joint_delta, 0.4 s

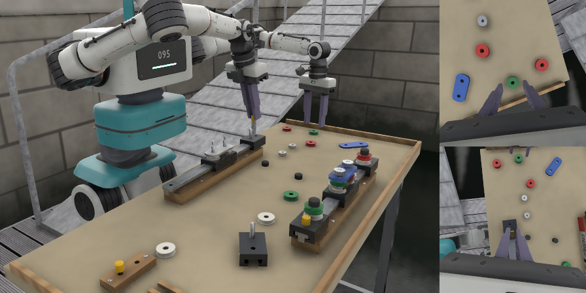R joints 114 -7 -98 90 109 -66 21, 344 179 140, 7 24 -97, 97 -26 0, 15. L joints 115 80 -120 93 94 -84 -93, 416 499 47, 0 0 -100, -96 27 0, 56. Torso joints 339. Base. Camera 930 -832 463, -54 77 -34, 82 58 -1

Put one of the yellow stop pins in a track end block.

R479449480461480524511486 L500499500499500500501500 B500500500
